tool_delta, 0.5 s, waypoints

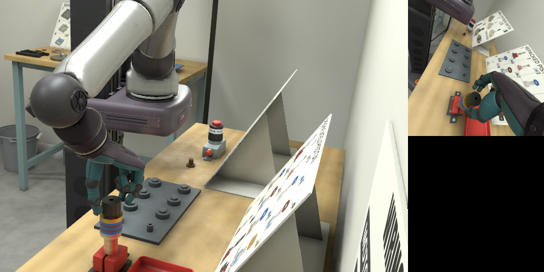R -130 396 728, 0 100 0, 62 0 78, 47, tips 15 16 124, 23 77 126, 6 78 125, -10 41 66, -21 39 60. Base. Camera 536, 3 34 94, 100 -8 0

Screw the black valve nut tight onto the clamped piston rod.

R500500500500500500488t500506500i500491500m500493500r500500500l500500500 B500500500
